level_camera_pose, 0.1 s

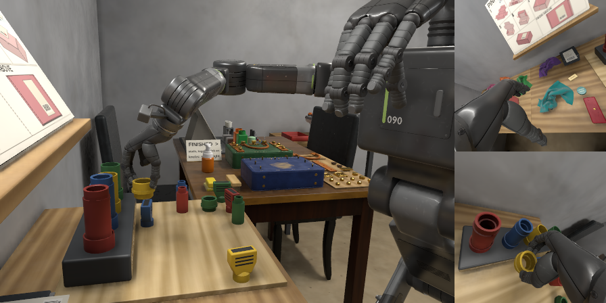R -190 249 765, 0 100 0, -89 0 45, 41, tips 15 17 124, 23 73 125, 6 73 125, -10 41 57, -22 41 52. L 162 28 399, 0 100 0, 84 0 55, 96, tips 15 12 123, 21 -106 124, 4 -106 125, -13 -107 122, -28 -104 102. Base. Camera 434, 0 22 97, 100 -2 0
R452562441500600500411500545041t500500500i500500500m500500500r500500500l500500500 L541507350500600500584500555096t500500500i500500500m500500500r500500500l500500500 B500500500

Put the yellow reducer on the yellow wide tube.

R442555449500600500411500545026t502522496i499489498m500489497
